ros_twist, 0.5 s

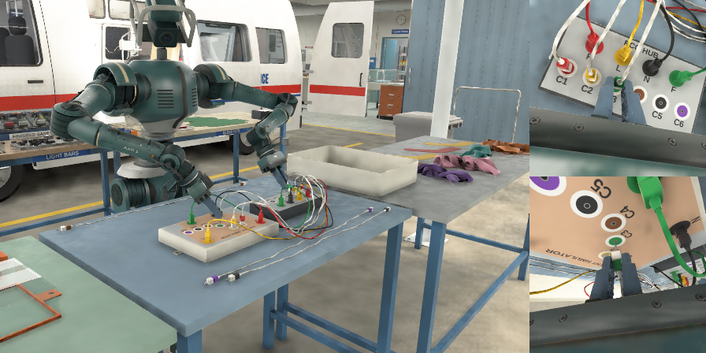R 528 -186 82, 31 51 -80, -85 53 1, 12. L 477 193 82, 60 11 -79, 16 -99 -2, 12. Base. Camera 1469 -1053 523, -64 73 -25, 75 66 2

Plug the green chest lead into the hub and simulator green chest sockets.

right_twist: {linear: {x: 0.000, y: 0.002, z: -0.019}, angular: {x: 0.00, y: 0.00, z: 0.00}}
right_gripper: {position: 0.000}
left_twist: {linear: {x: 0.001, y: 0.000, z: -0.020}, angular: {x: 0.00, y: 0.00, z: 0.00}}
left_gripper: {position: 0.000}
cmd_vel: {linear: {x: 0.000, y: 0.000}, angular: {z: 0.000}}
